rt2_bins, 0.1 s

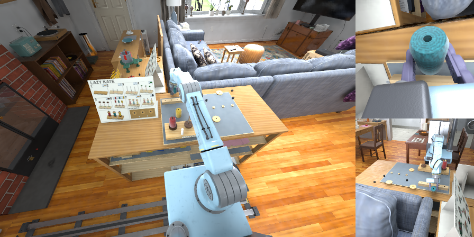R 839 80 72, 37 15 -92, 3 -99 -15, 43. Base. Head -10 52. Camera 14 171 716, 61 -11 -79, -18 -98 0

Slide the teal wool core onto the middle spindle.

0 113 123 130 126 138 127 134 128 128 128 128 128
